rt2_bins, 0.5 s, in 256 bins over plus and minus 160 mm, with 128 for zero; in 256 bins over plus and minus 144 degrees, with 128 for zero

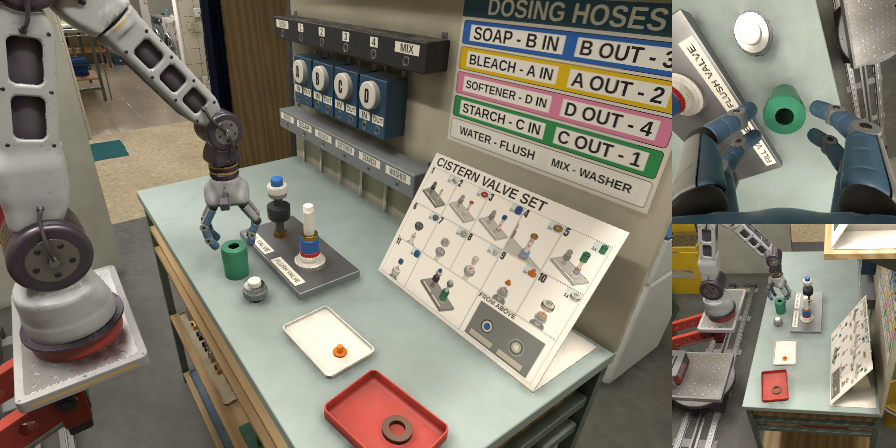R 627 26 98, 0 0 -100, -93 37 0, 58, tips 19 -37 147, 18 37 147, -18 36 147, -18 -37 147. Camera 350 -830 621, 47 73 -49, 84 -54 0

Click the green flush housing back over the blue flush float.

0 128 128 106 128 128 128 156 128 132 128 128 124 128 128 124 128 128 132 128
